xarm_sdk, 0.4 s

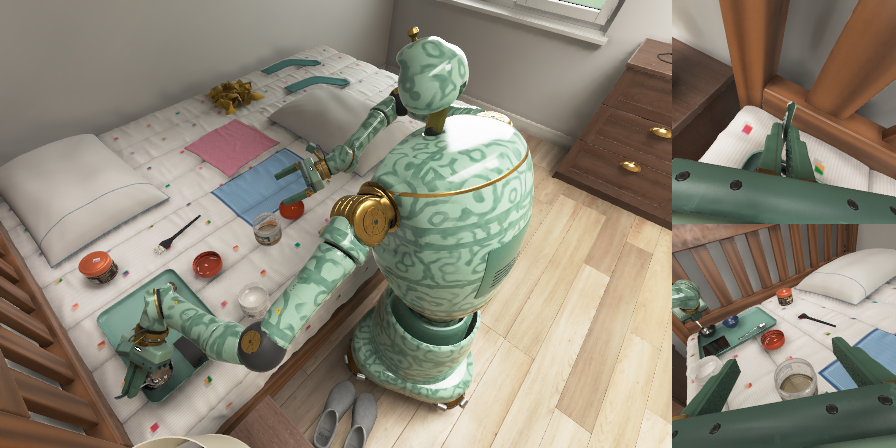R 502 213 211, 36 88 -32, 93 -38 0, 110. L 285 797 96, -33 72 -62, 91 42 0, 7. Base. Camera -158 587 923, 48 -44 -76, -65 -76 2
right.set_servo_cartesian([502.2, 212.6, 210.9, -179.5, -71.5, 67.4])
right.set_gripper_position(849)
left.set_servo_cartesian([285.1, 797.3, 96.2, -179.7, -51.9, 114.3])
left.set_gripper_position(53)
base.move(0.0, 0.0, 0.0)

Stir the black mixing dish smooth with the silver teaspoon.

right.set_servo_cartesian([502.3, 212.7, 211.0, -179.5, -71.6, 67.5])
left.set_servo_cartesian([306.6, 806.3, 93.2, -179.6, -46.6, 107.6])
left.set_gripper_position(0)
